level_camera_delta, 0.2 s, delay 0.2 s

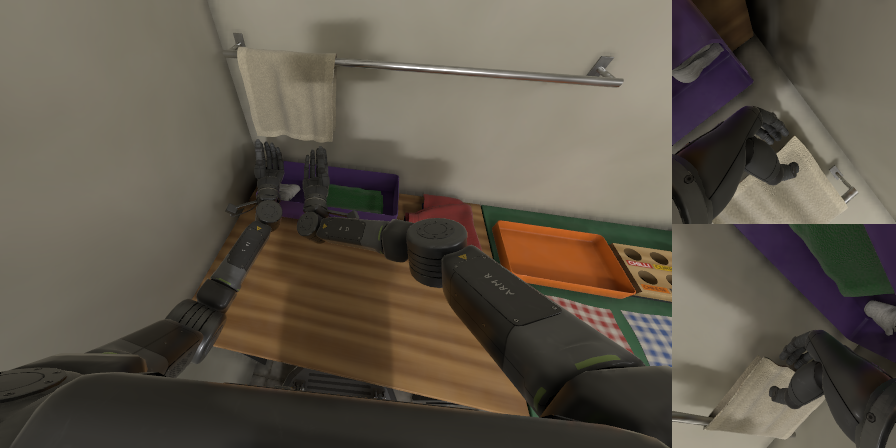R -41 405 561, 0 -76 65, -1 65 76, 45, tips 15 17 125, 21 77 125, 4 77 125, -13 77 122, -28 79 109. L -221 408 599, -8 -77 64, 9 -64 -76, 45, tips 15 -17 124, 21 -77 125, 4 -77 125, -12 -77 122, -28 -79 110. Base. Head 5 52. Camera 1418, 0 80 60, 100 0 0

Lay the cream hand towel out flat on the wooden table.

R505499522500500500499t500501500i500500500m500500500r500500500l500500500 L504500522500500500499t500500500i500500500m500500500r500500500l500500500 B500500500
